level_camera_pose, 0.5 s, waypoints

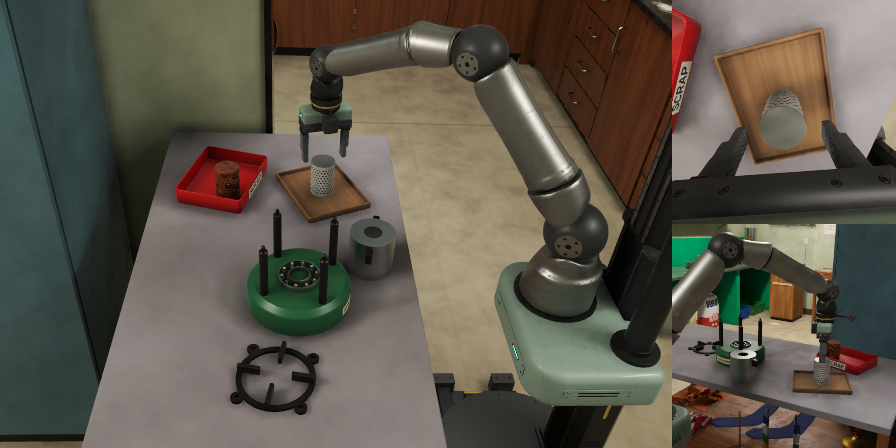R 12 843 1352, 0 100 0, 95 0 31, 80. Base. Camera 1753, 3 61 79, 100 -5 0
R503711588500600500595500531080 B500500500

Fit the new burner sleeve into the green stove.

R503719588500600500595500531080
